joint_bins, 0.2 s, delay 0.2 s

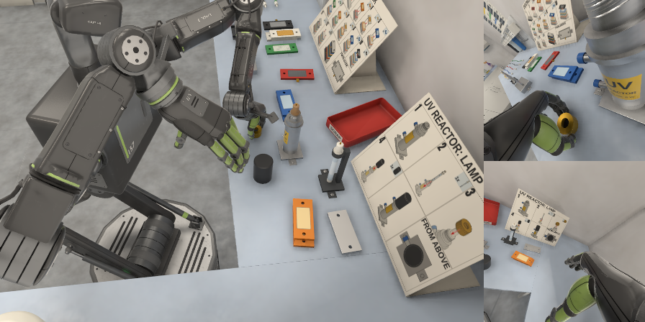R joints 142 46 -84 107 -75 103 -116, 360 -170 416, 0 0 -100, 100 0 0, 96, tips 15 -12 123, 21 106 124, 4 106 125, -13 107 122, -28 104 102. L joints 111 41 -130 131 76 -96 167, 349 261 18, -1 -1 -100, -19 -98 1, 41, tips 16 -19 124, 24 -75 125, 6 -75 125, -10 -43 56, -22 -42 51. Torso joints 305. Base. Camera 524 -582 937, -16 60 -78, 97 25 0

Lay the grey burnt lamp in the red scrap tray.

128 128 128 128 128 128 128 255 128 128 128 128 128 128 128 128 128 128 128 128 128 128 128 130 129 129 129 129 127 127 134 127 127 128 128 128 128 128 128 128 128 128 129 128 128 129 128 128 128 128
